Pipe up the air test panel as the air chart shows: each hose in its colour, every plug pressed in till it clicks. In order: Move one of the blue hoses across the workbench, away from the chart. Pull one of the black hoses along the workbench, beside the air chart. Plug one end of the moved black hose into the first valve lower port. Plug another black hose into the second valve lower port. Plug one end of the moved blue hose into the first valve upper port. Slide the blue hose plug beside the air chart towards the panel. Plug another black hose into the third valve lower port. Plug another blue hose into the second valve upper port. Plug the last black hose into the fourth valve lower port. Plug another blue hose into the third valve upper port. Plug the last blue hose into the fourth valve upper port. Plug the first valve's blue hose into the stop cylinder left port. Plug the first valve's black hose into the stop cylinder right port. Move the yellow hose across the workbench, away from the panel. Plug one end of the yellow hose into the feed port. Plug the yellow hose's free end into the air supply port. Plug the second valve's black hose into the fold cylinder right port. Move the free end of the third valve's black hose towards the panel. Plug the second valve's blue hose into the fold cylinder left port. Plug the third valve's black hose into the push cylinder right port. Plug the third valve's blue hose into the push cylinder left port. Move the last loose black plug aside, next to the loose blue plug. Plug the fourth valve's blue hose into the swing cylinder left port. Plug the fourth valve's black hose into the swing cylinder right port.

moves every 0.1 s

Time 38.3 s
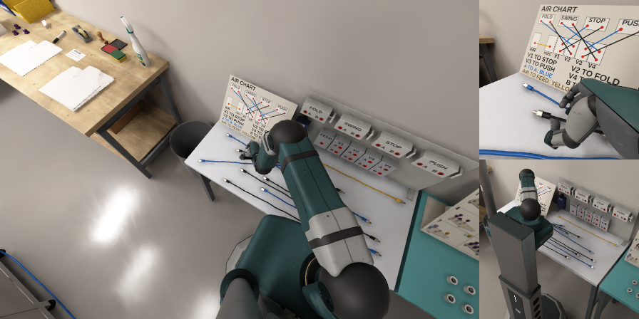C564 R514737379450583523537497593016t517524606i517568607m506544574e537610321

R552483476500498487500t501503501
R554489476499498487500t500503500i500497500m500500499
R555495476499499487500t500502500i500499500m499500500
R556499475498500487500t500501499i500498499m499500500
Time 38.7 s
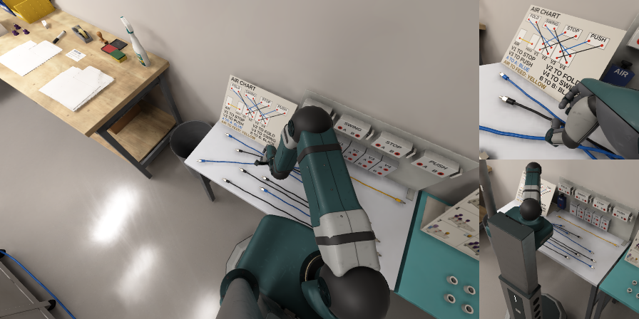C564 R534732370463590522534492594013t517527606i517566607m506543574e549600323

R556500475498500487500t500501500i500501500m500500501
R557500475497500487500
R560500474496501487500i500501501
R561500473496501487500t500499500
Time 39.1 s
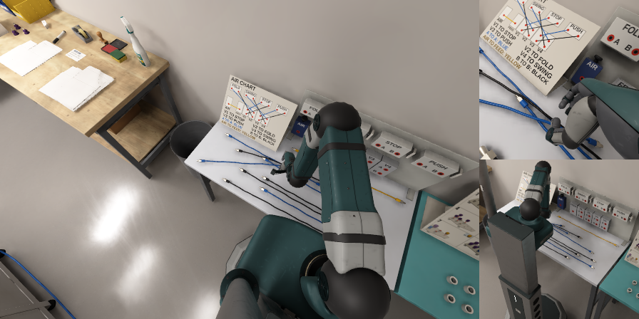C564 R558732360481596519532488594012t517528606i518566607m506543574e564597322

R560500473495501487500
R558500474494502488500
R558499475494502489500
R558500475494502489500
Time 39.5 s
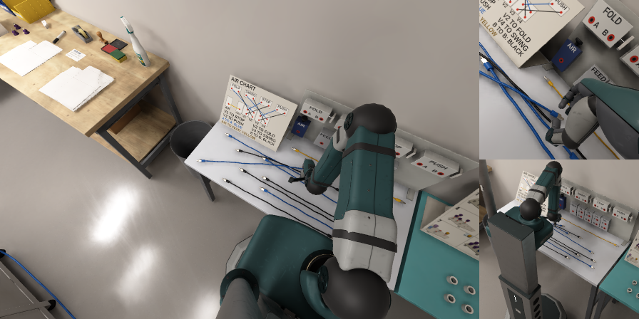C564 R585732347500599511532490594013t517527606i518567608m506543574e581595319

R558500475493502490500
R557500474493502491500
R557500474493502491500
R557502475493503492500
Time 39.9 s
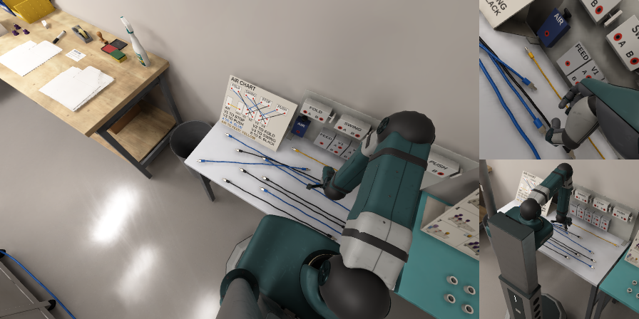C564 R609732336514599501534494594013t517527606i518567608m506543574e598593312

R557504475494504494500
R554507476495506495500
R548509477496506497500
R539509481497506498500
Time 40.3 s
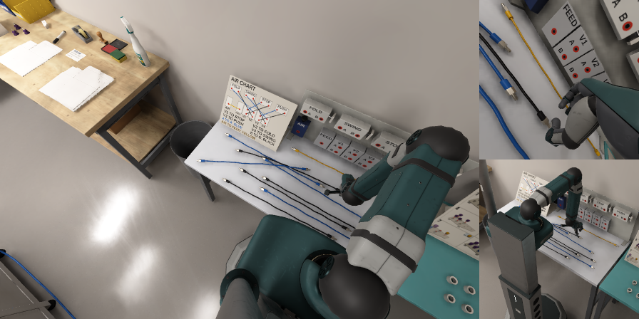C564 R629734328520598493540498592013t517527606i518567608m506543574e611595303

R527507487498504498500
R517504492499502499500
hold
R503500498
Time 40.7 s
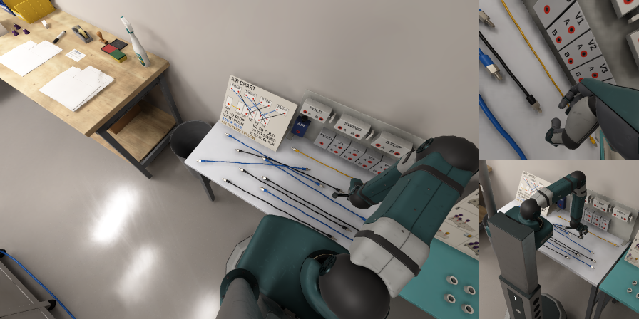C564 R639737323521597489544500590013t517527606i518567608m506543574e616597299

hold
hold
R494504504500499500500t500501500i500499500
R488509508500497500500t500503499i500497498m500500498
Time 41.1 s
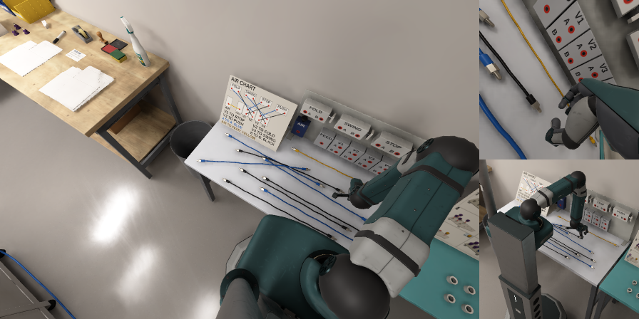C564 R638737323521597489544500590013t517527606i518566608m506543574e615597300

R481514512500495500500t500501500i500499500m500500499
R478517515500494500500t500503499i500497499m500500498
R483518511500495500500t500499501i500501501m500500501
R490517507t500500501i500500501
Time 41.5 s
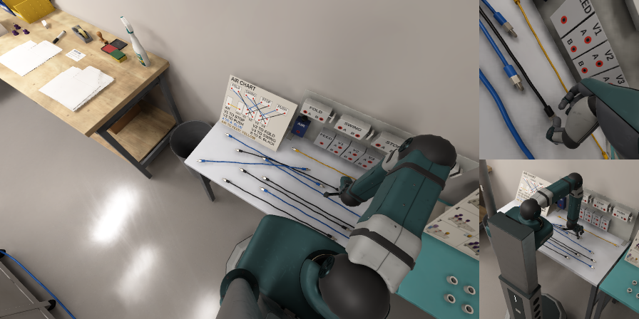C564 R631744328522597491537500593009t517530606i518564607m506543573e612604304

R495515503500499500500
R498511501
hold
R499503500500500500500i500501500
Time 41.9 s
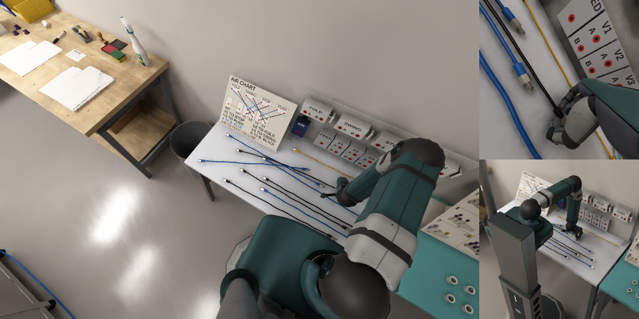C564 R630748329522597491536500593010t517529607i518564607m506543574e611608305

Rt501505500i501496501
hold
Ri500496501
R499502498t500499500i499500501
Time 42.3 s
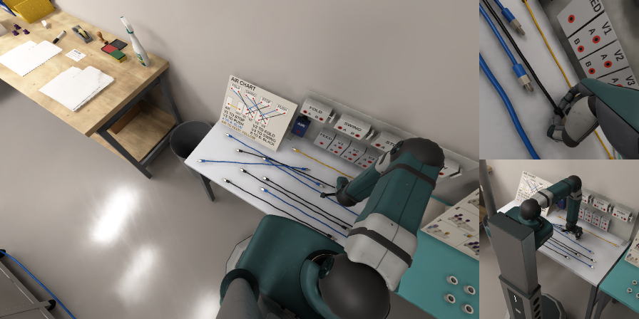C564 R630748330522597492536500593005t517533607i518561607m506543574e611608305

R499501498t501503497i501496498m500500499
Rt501509495i502491495m500500497
Rt502513493i503487493
Ri502489494m500500497
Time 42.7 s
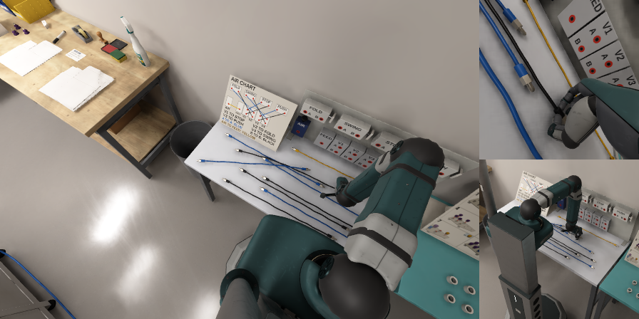C564 R630748329522597491536500593002t518534605i519559606m506543572e611608305

Rt501509496i501491497m500500497
Rt501510496m500500497
R500501500500498498500t501506498i500494498m500500497
R500501500499491492500t501508497i500492497m500500497
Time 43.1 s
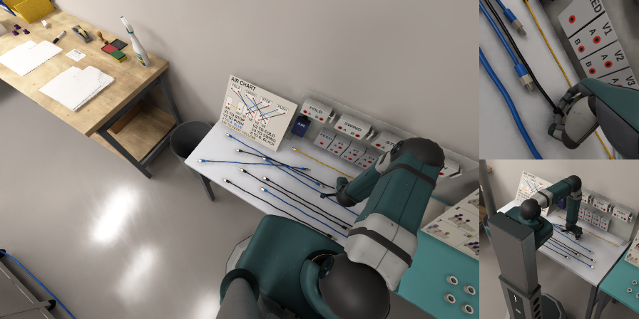C564 R630748329523597492535500594002t517534606i520559607m506543568e611608305

R500502500497484486500t501509496i500491496m500500497
R500502500496480482500t501511495i501490495m500500497
R500502500496481482500t501512494i502488494
R499501500497488488500t502513494m500501498
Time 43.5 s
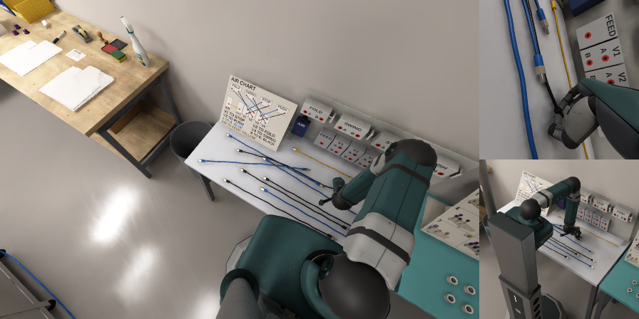C564 R630748330546589496511499599002t518534605i518559607m506543564e609612306

R500500500
R500496500m500501499
R499489502500499500500
R497479505500498500500t501511494i502489494
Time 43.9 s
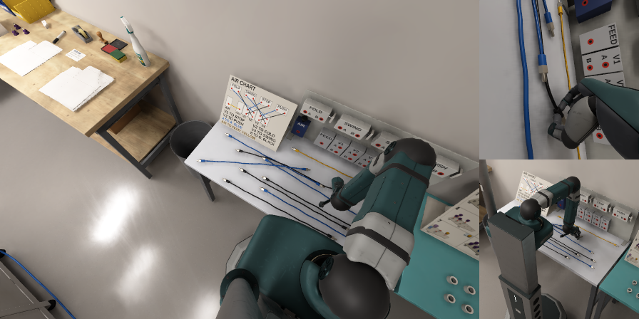C564 R630746330550587497506500600002t518535606i518559607m506545563e609610307

R496471507499497500500t500506497i501493497m500501499
R495469510494494500500t500504498i501495498
R493473513489491501500
R492481516483486502500t500506497i501494497
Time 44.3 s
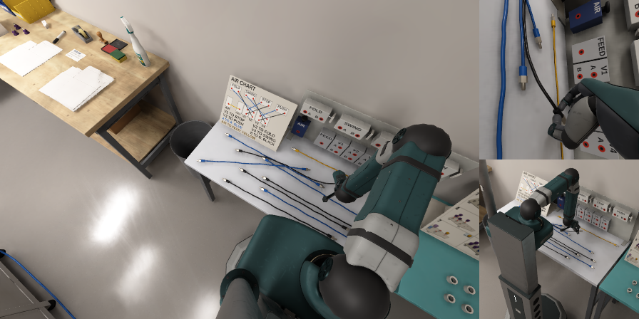C564 R628734334550587494498508600004t518534606i518559607m506546562e605596308

R491489517478483503500t501507496i502493496
R490493518477480503500t501509495i502492495
R490494518478478502500t501510495i502490494
R489494519481476500500t501511495i502489494
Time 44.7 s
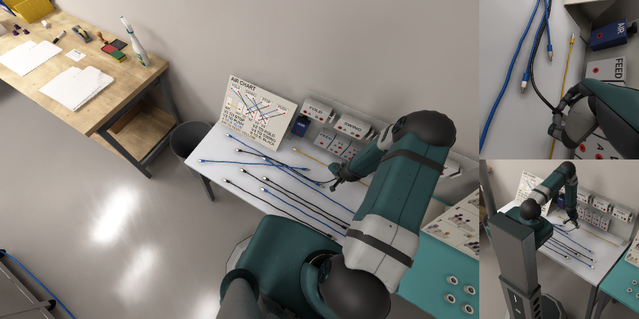C564 R624730340551584482470537588003t518534606i519559607m506546562e599588309

R488494519484474499500t501513494i502488493
R488495518486472498500
R488496519487471498500t501514493i500486492
R491498519489474499500
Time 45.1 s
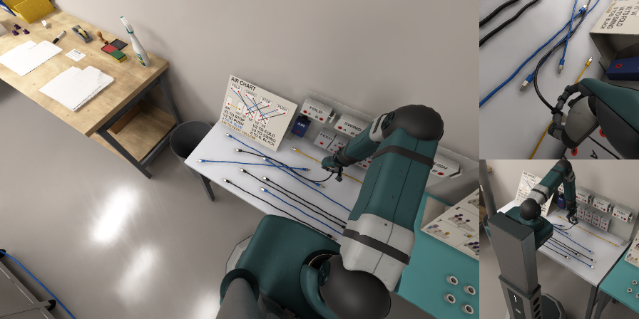C564 R620728348560579487441555559002t518535606i521559607m506546562e593587312

R495500520491478499500t501510495i499489494
R503505523494486500500t501511494
R509510525497493500500t501510495i502490494
R513513524t501511494i502489493
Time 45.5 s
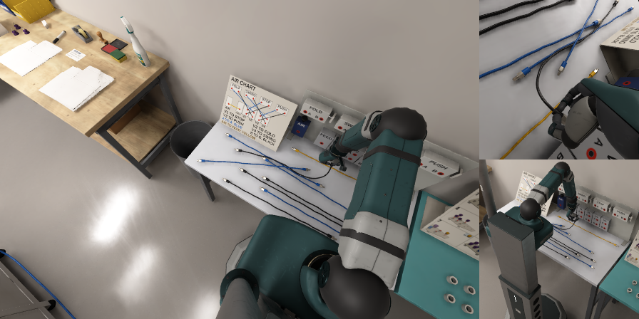C564 R620729357563578493430560540003t518535606i518558608m506546562e592594315

R513513522t501513493i503487492
R510509516t501514492i503486491
R507506511
Rt501513493i503488492
